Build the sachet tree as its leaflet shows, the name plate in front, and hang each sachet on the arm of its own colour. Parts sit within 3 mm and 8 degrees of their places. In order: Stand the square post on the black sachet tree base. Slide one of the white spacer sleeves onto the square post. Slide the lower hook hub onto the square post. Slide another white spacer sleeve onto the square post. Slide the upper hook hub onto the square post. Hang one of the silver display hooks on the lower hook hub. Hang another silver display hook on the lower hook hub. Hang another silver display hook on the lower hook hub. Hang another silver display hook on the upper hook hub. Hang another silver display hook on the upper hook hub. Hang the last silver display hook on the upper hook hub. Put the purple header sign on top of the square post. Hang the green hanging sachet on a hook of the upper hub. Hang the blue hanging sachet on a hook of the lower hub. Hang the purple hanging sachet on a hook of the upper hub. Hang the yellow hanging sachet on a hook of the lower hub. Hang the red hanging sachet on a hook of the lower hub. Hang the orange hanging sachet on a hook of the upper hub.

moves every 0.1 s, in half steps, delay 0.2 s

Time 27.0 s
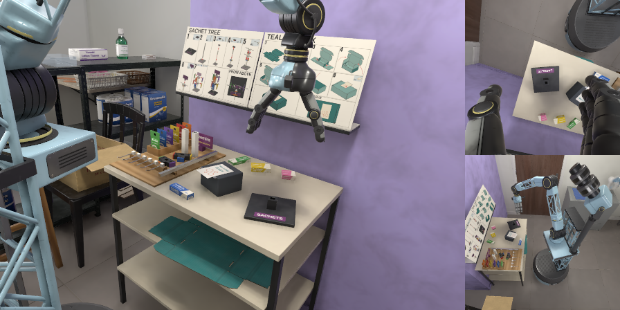C522 R541559450501600500405501533152t500408676i530590678m500590678r470590678e447435409

hold
Ri500503499r500503499
Ri500513494r500513494
Ri500520490r500520490
Ri500528482r500528482
Ri500522485r500522485
Ri500515489r500515489
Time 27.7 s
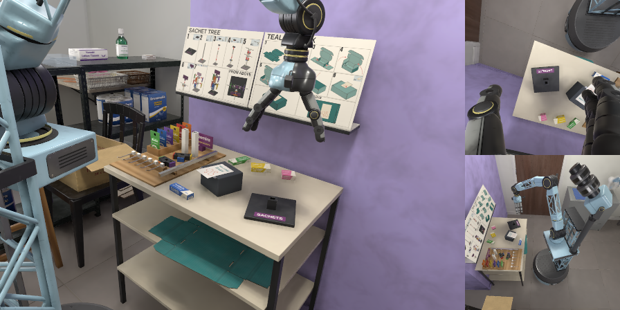C522 R541559450501600500405501533152t500408676i530605671m500590678r470605671e447435409

Ri500507494r500507494
hold
Ri500501499r500501499
R500496500
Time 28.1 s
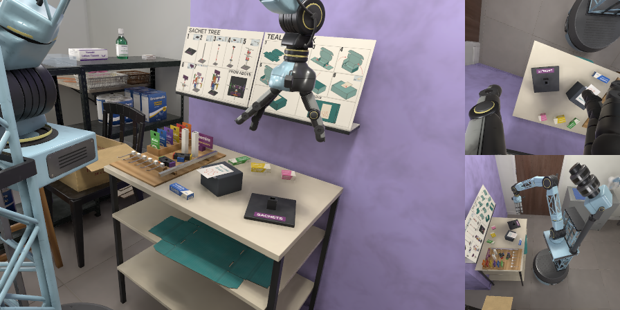C522 R541559450501600500406501533152t500407676i530623659m500590678r470623659e447435409

R500490500i500503497r500503497e500490500
R500478500i500504496r500504496e500478500
R500466500e500464500
R500458500i500503497r500503497e500458500
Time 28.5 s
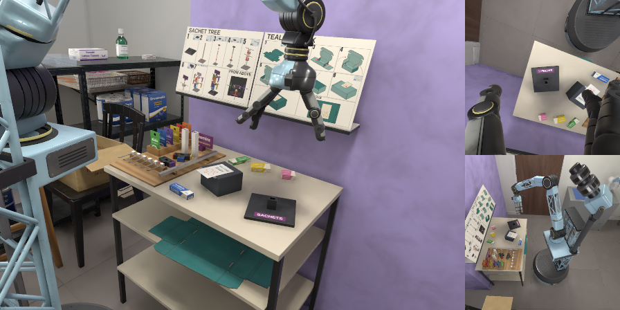C522 R541558450501600500406501533152t500407676i530621660m500590678r470621660e447434409

R500448500e497452501
R500444500e496452499
R500448500i500503497r500503497e497454501
R498454499e500456500
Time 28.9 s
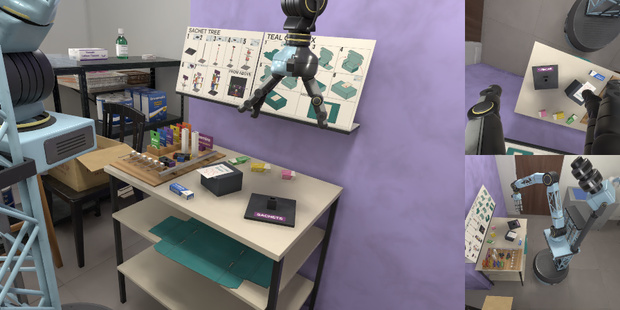C522 R541549450501600500405501533152t500407676i530620661m500590678r470620661e447426409

R500456500i500503497r500503497e500456500
R500458500i500503497r500503497e500456500
R499456502i500503497r500503497e500456500
R499454502i500506494r500506494e500456500
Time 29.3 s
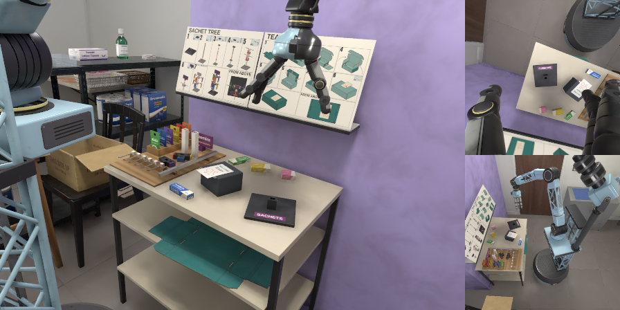C522 R541539449501600500406501533152t500407676i530619662m500590678r470619662e446417409

R500454500e500456500
R498458499e501456498
R500458500e501456498
R500456500e500456500
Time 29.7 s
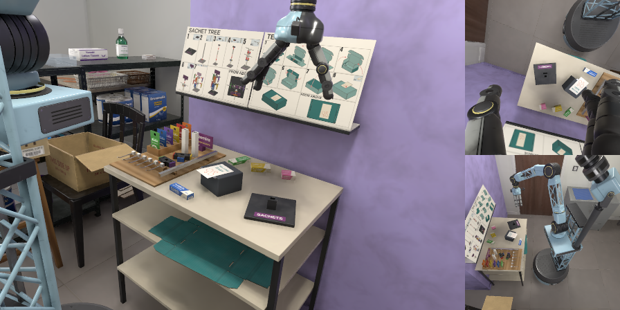C522 R541530450501600500406501533152t500407676i530619662m500590678r470619662e446408409

R500458500e500456500
R500454500e500454500
R500452500e500454500
R500454500e500454500
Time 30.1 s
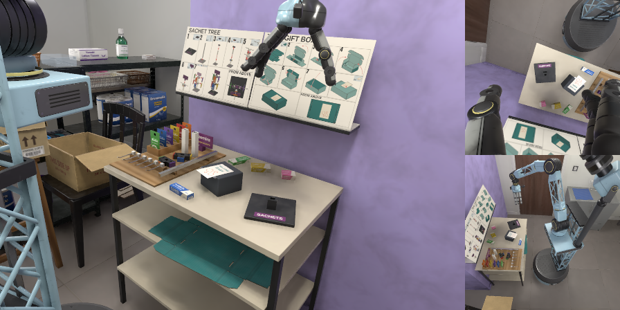C522 R541522450501600500405501533152t500407676i530619662m500590678r470619662e447399409

R497456501e500456500
R500458500e500456500
R500456500e500456500
R500460500e503456499
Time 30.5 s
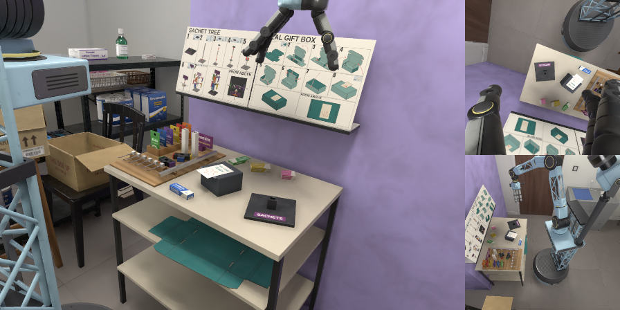C522 R541512450501600500406501533152t500407676i530619662m500590678r470619662e447390409

R500468500e506460499
R500482500e504474501
R500492500e502488501
hold
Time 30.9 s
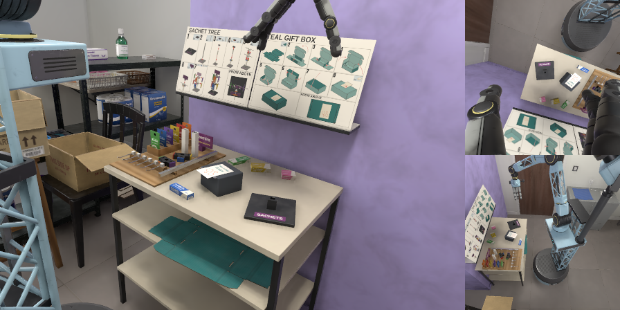C522 R541505450501600500406501533152t500407676i530619662m500590678r470619662e447382409

hold
hold
hold
hold
B500500496
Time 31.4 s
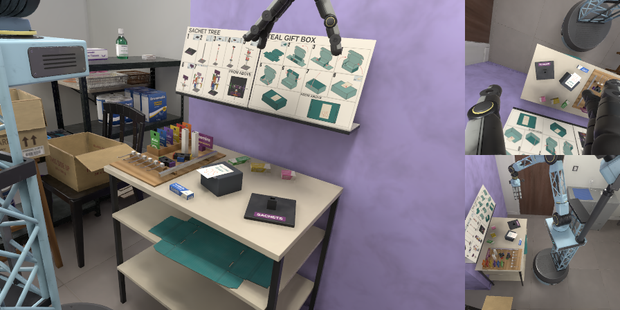C522 R541505450501600500405501533152t500407676i530619662m500590678r470619662e447380409

B500500490
B500500483
B500500476
R499500497 B500500469
B500500462
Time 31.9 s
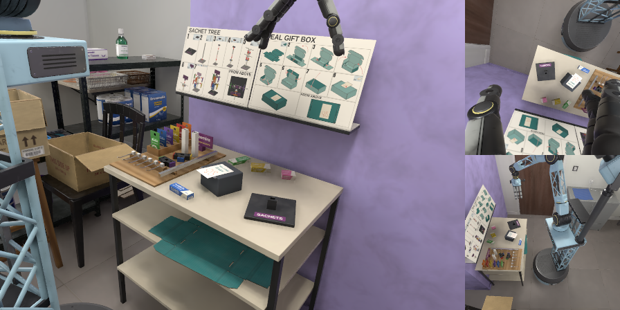C522 R542505446501600500406501535152t500407676i530619662m500590678r470619662e447380407

B500500456
B500500450
B500500444
B500500439
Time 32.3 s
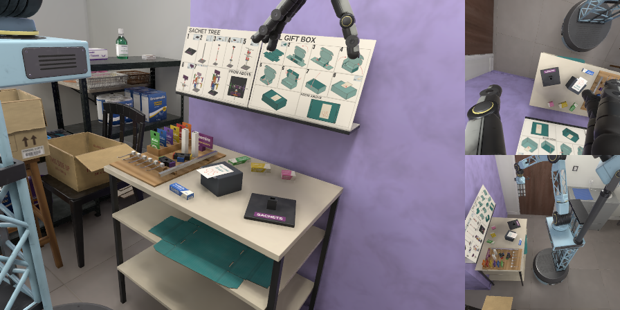C522 R545505429501600500410501544152t500407676i530619662m500590678r470619662e447380400

R499498497 B500500434
B500500430
B500500426
R500500500 B500500422
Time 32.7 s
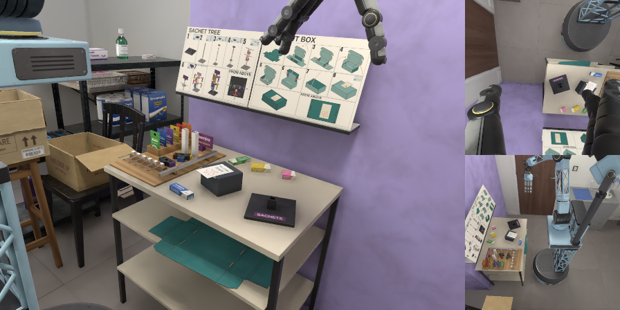C522 R547505400501600499419501558152t500407676i530619662m500590678r470619662e445380388

B500500419
B500500416
B500500415
B500500413
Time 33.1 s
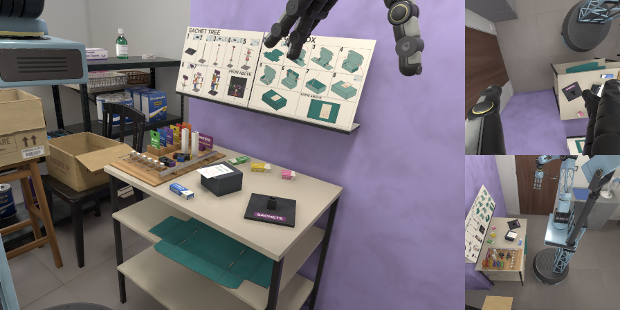C522 R542505363501600499433501574152t500407676i530619662m500590678r470619662e440380373

B500500413
B500500413
B500500413
B500500414
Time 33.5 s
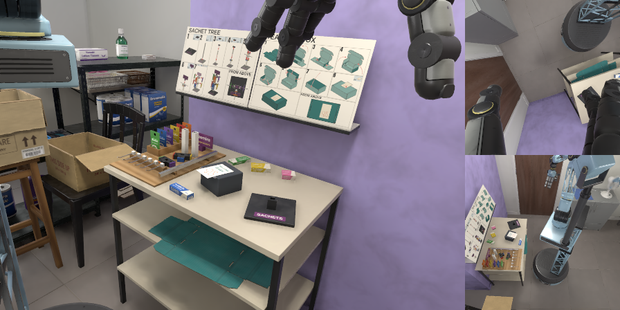C522 R527505325500600499453501588152t500407676i530619662m500590678r470619662e431380359

B500500416
B500500418
B500500421
B500500424
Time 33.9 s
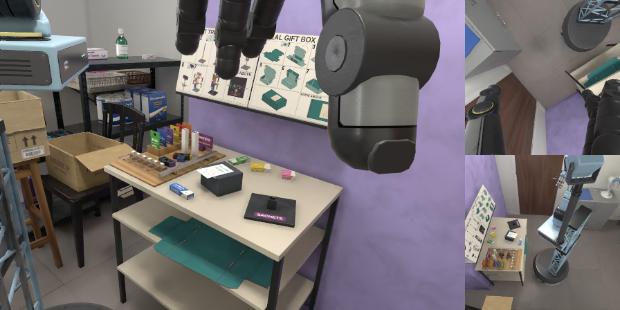C522 R504505291500600499475501597152t500407676i530619662m500590678r470619662e418380347

B500500428
B500500432
B500500437
B500500442
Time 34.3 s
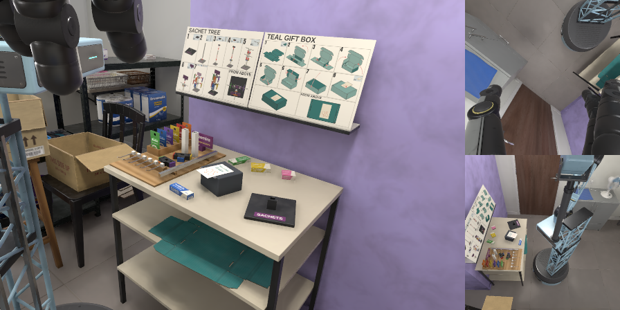C522 R476505266500600499496501600152t500407676i530619662m500590678r470619662e405380339

B500500447
R502500501 B500500453
B500500460
B500500467
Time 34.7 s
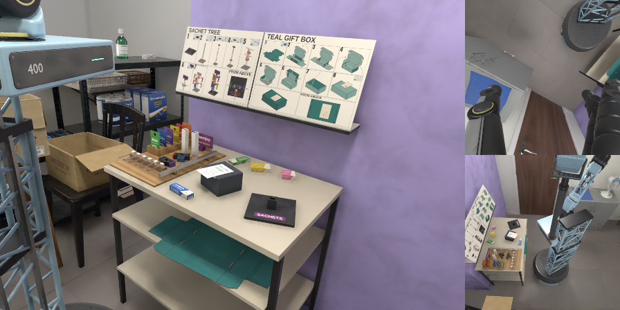C522 R452505251500600499513501599152t500407676i530619662m500590678r470619662e393380335

B500500473
R502498501 B500500480
B500500487
R503500502
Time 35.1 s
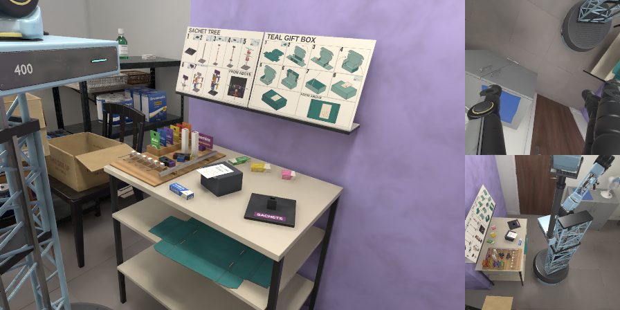C522 R437505244500600499522501597152t500407676i530619662m500590678r470619662e387380333

B508500498
B522500500
B539500500
B551500500
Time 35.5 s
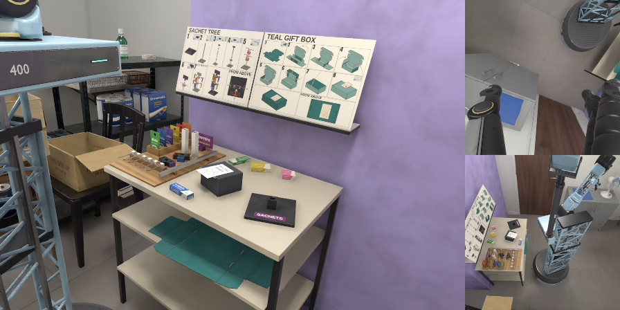C522 R434505243500600499525501597152t500407676i530619662m500590678r470619662e386380333

B557500500
B555500499
B546500500
B531500500
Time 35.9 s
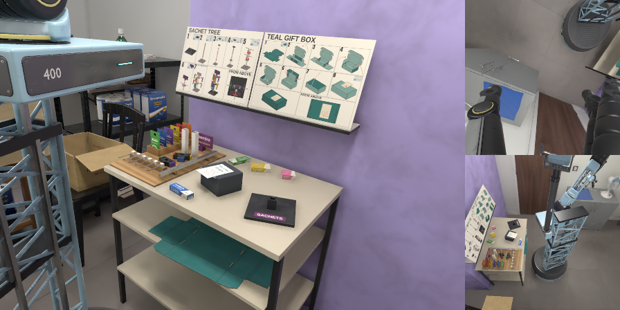C522 R452505238500600499525501597152t500407676i530619662m500590678r470619662e403380328

B514500501
B503500506
B500500517
B500500531
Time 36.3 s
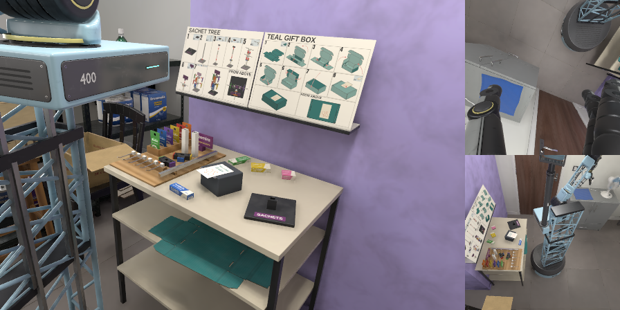C522 R465505235499600499525501597152t500407676i530619662m500590678r470619662e417380325

R509500501 B500500543
R505498503 B500500553
B500500562
B499500570
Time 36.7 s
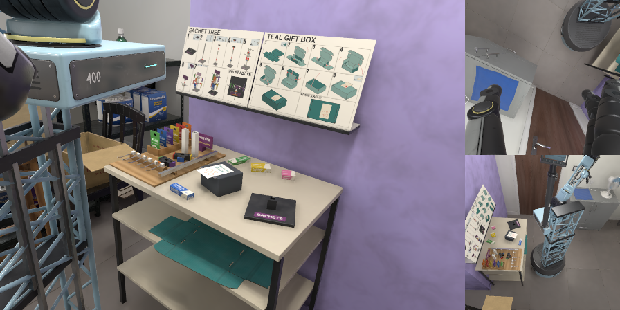C522 R477505240500600499518501598152t500407676i530619662m500590678r470619662e422380326

R503500502 B499500575
B500500578
B500500580
B500500579
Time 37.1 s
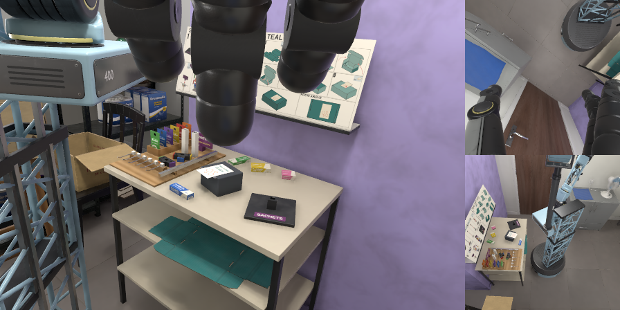C522 R505505256500600499499501600152t500407676i530619662m500590678r470619662e435380330

R500500500 B500500576
B500500570
B500500563
B500500554
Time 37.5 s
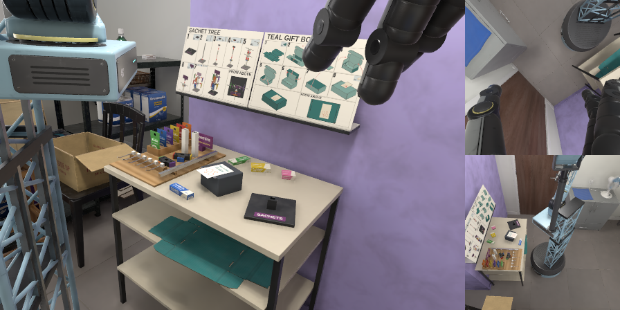C522 R533505280500600499477501597152t500407676i530619662m500590678r470619662e448380338

R498500499 B500500544
B500500533
B500500520
R498500496
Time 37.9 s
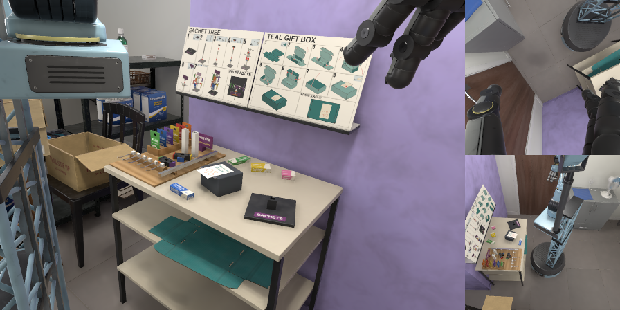C522 R550505302500600499462501593152t500407676i530619662m500590678r470619662e457380345

hold
hold
hold
hold
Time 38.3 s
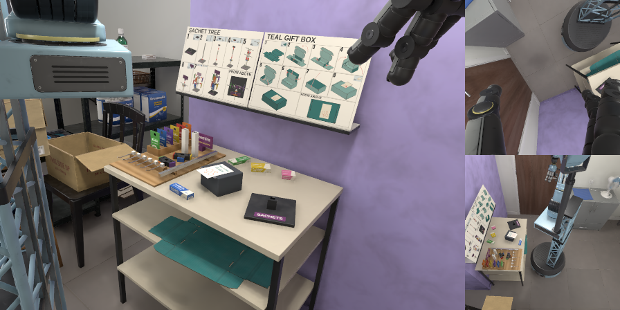C522 R553505306500600499459501591152t500407676i530619662m500590678r470619662e459380347

R498502503t500502500m500498500
R495508511t500506500m500494500
R488526536500504500500t500509500m500491500
R482544560502508501500t500510500m500490500
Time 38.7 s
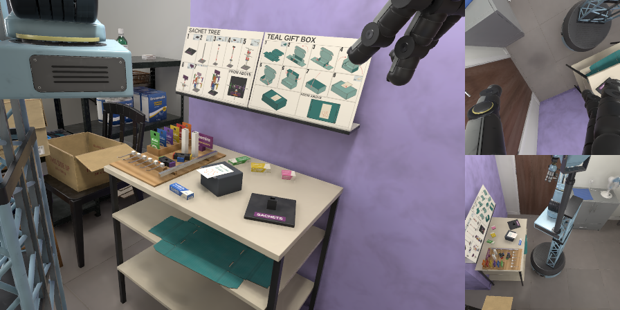C522 R552505306500600499459501591152t500408676i530619662m500590678r470619662e459380347

R473560583503518502500t500510499m500490499
R469568597507530504500t500509499m500490499
R466574602507542507500t500507500m500490500
R466574602509550508500t500506500m500490500
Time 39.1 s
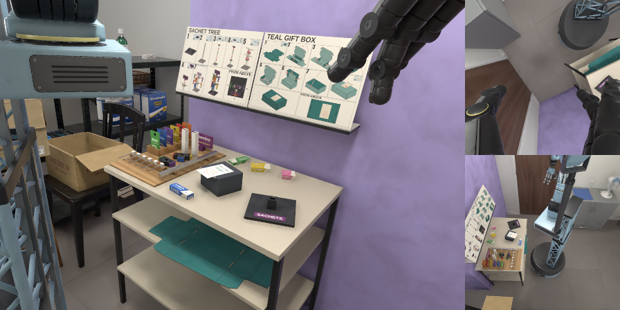C522 R549513316500600500465500594135t500419676i530619662m500577679r470619662e459379350

R466574605512558508500t500506500m500489500
R465572604513564509500t500507500m500488500
R463572603515570510500t500508500m500488500
R464574601515572510500t500508500m500488500
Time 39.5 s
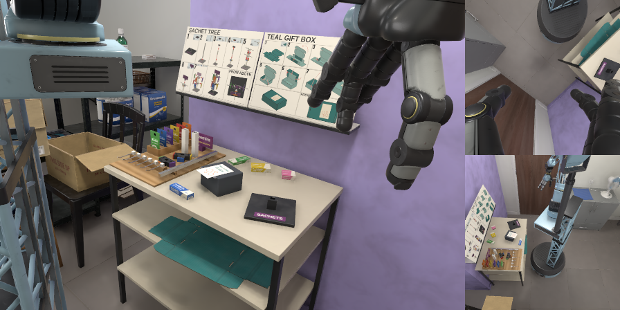C522 R542528337497600507498493600114t500427676i530619662m500565678r470619662e464378355

R465576599515572510500t500509500m500488500
R465576599515572510500t500509500m500488500
R463576598515574510500t500509500m500488500
R462576600513572509500t500509500m500488500
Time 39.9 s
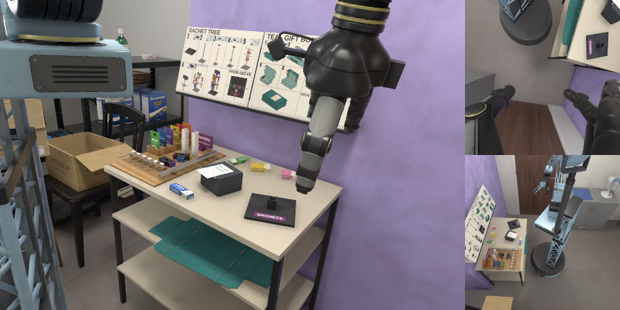C522 R535543358496598518547485587092t500435676i530619662m500551678r470619662e472381357

R462578600513570509500t500510500m500488500
R462578600513570509500t500509500m500488500
R466576595513568509500t500510500m500488500
R468572592513562506500t500510500m500494500
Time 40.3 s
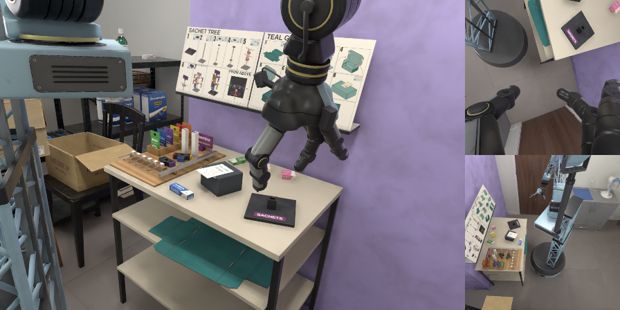C522 R528559378502596528584484551068t500445676i530619662m500537678r470619662e480386355

R470566585513556506500t500512500m500495500
R471562579511552505500t500512500m500496500
R475558574509550504500t500513499m500497500e537610409
R477558574509548504500t500513499e545618425
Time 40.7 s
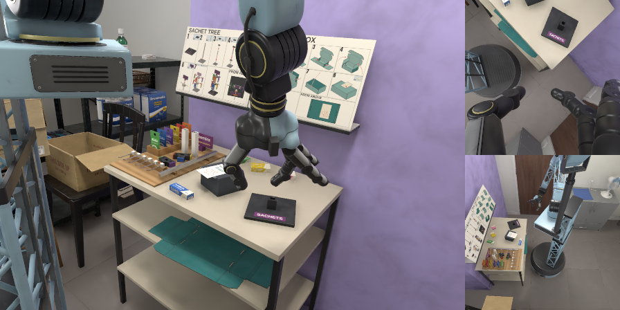C522 R521574397510594533599487508047t500456676i530619662m500527678r470619662e490400343

R478558577509546504500t500502499m500498499e555622446
R478560577511548505500t500506498i500504497m500488496r500504497e567630465
R479562578510550507500t500502500i500506495m500500501r500506495e577632489
R483564580510548507500t500504500m500502501e585632516
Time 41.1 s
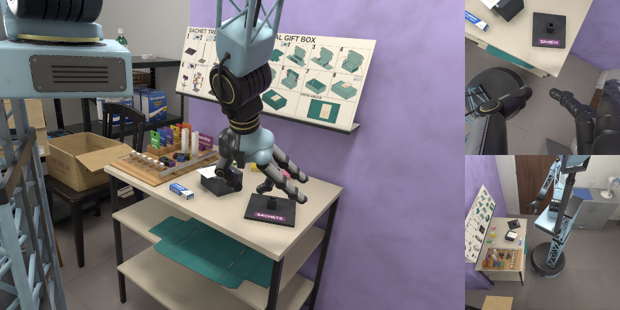C522 R516586412517592534596492474031t500469676i530619662m500524678r470619662e499422329

R479554592503536507500t500503501m500506502e591622544
R473538605497522505500t500504501e595600580
R464522608491510506500t500505499i500499501m500491497r500499501e595570614
R460512603489504505500t500501500i500500499m500501500r500500499e586546634
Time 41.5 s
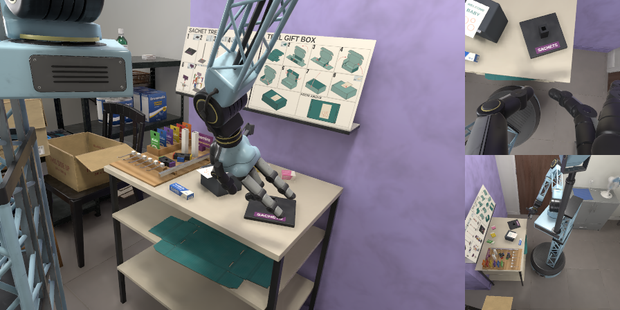C522 R513598428524591533583499445027t500472675i530624657m500522678r470624658e516447332

R463506598487502506500t500501500e575530639
R465506597488500507500e562522645
R467508596488500507500i500505496r500505496e552512653
R466508598487498508500i500505496r500505496e541510652
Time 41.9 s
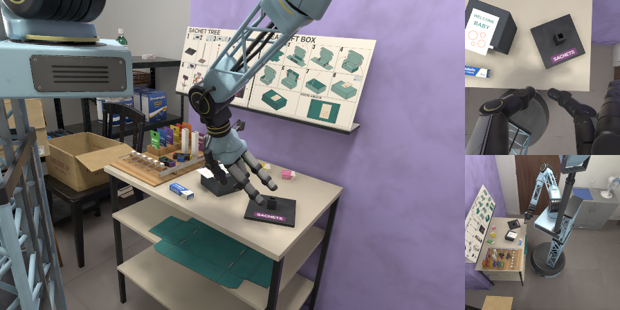C522 R505601448521594526580498440023t500475675i530622660m500521677r470622660e533458356

R467506600487500508500
R466506602486500510500
R462506607486500510500e511502654
R461506613484498509500e502508653
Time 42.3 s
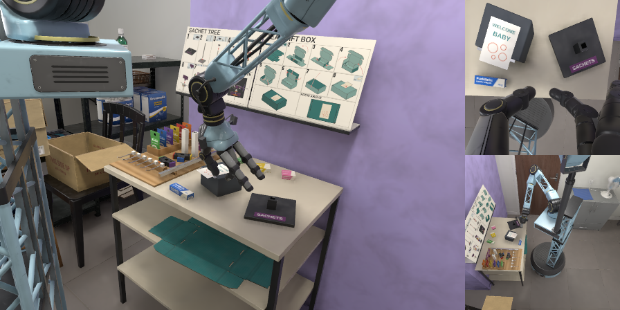C522 R499603468516597518580497440025t500475676i530624658m500524678r470624658e542461386

R458506616483498511500e492510653
R457508623482500512500e484514650
R455508626481500514500e477522643
R455510626479500513500e471534637
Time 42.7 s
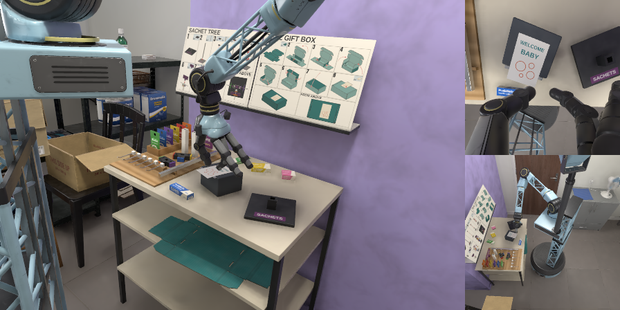C522 R491604490510599507581496441025t500475676i530625657m500524678r470625657e542463417

R456510627479500513500e467542629
R455514626478500514500e462556621
R456518627477500516500e456566620
R457524625476500518500e448578617
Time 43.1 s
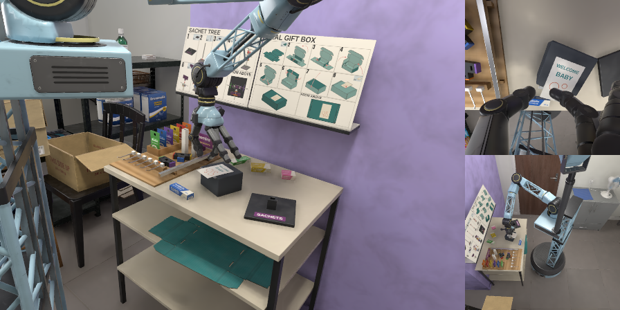C522 R481606515501600493581495441025t500475676i530625657m500524678r470625657e537469445

R465532618477500516500e443582611
R471542605478500514500e438590600
R482532577484500509500
R490524544491500506500
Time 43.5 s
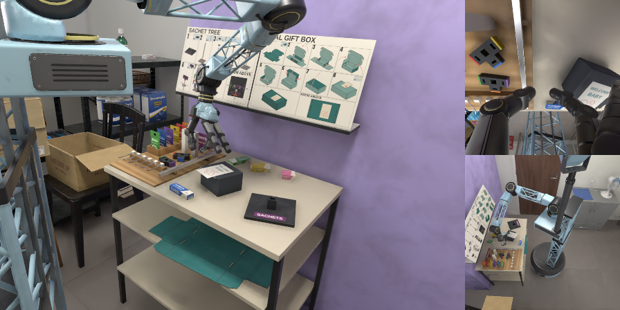C522 R472611539489597476581495442025t500475676i530625657m500524678r470625657e527484469

R498510518
R501504506
hold
hold
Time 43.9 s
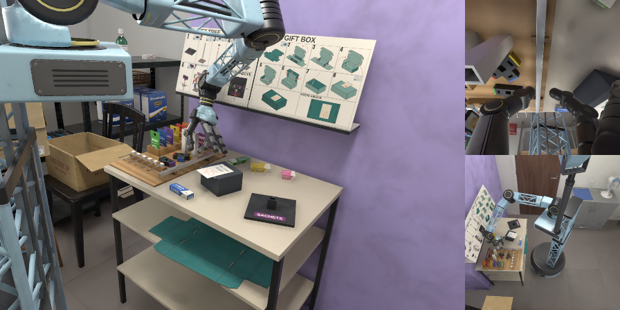C522 R470616550484593468581494442025t500475676i530625657m500524678r470625657e519494479

hold
hold
R500504500
R497508501
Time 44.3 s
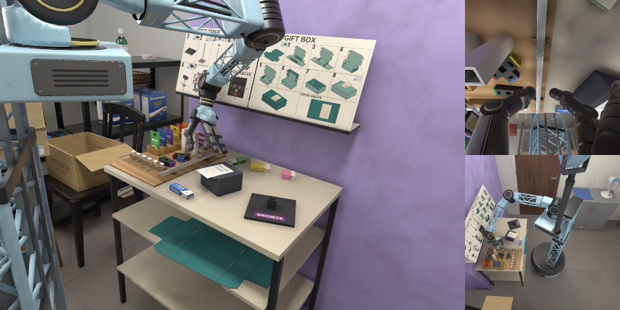C522 R470616550485594468581494442025t500475676i530625657m500524678r470625657e519494479

R494520498502500501500
R492528497
R491536496502500501500
R489534498
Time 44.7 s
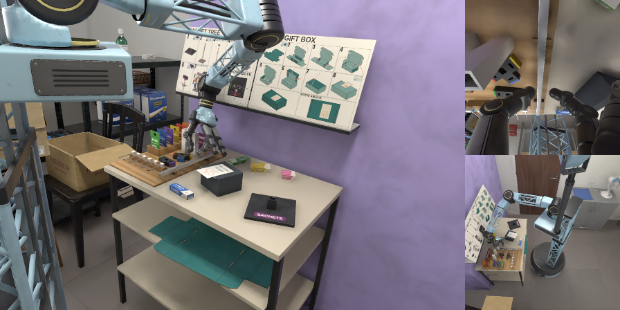C522 R469619550484594469581495442025t500475676i530625657m500524678r470625657e519495480

R489534495502500501500
R492528494
R496524492
R497518493
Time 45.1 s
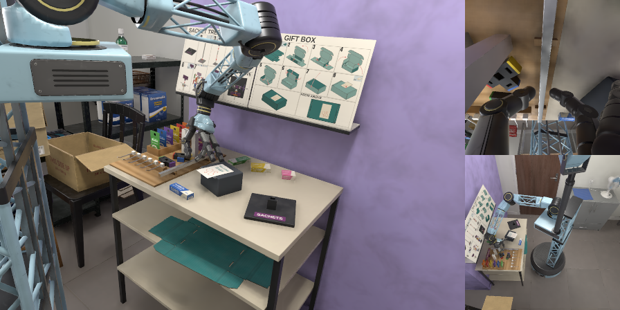C522 R467626550483594470581496442025t500475676i530625657m500524678r470625657e518500480

R496512495
R497506498
R498502499
hold
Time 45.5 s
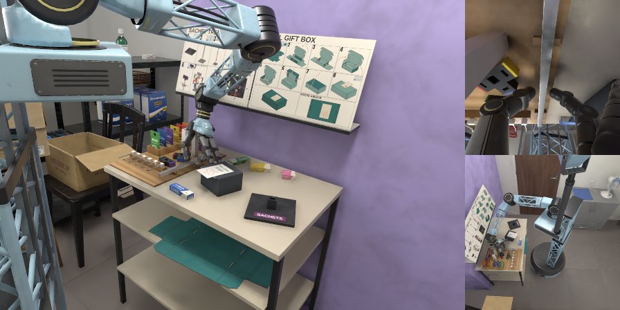C522 R466629549483594470581496442025t500475676i530625657m500524678r470625657e518502480

hold
Rt500503500m500497500
R500500500t500505500m500495500
hold
Rt500505500m500495500
Rt500505500m500495500
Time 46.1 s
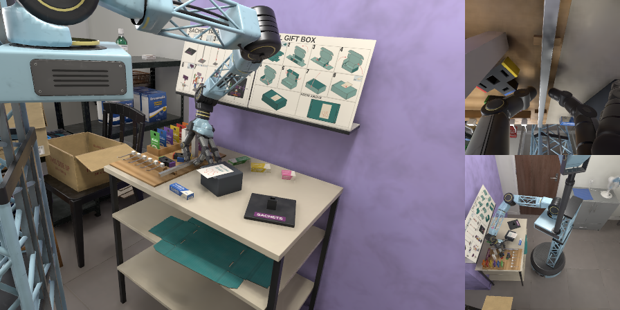C522 R466629549483594470581496442020t500477676i530625657m500521678r470625657e517502480

Rm500495500
Rt500504500m500499500
Rt500503499m500494498
Rt500511495i500497503m500482492r500497503
Rt500518491i500493506m500470485r500493506
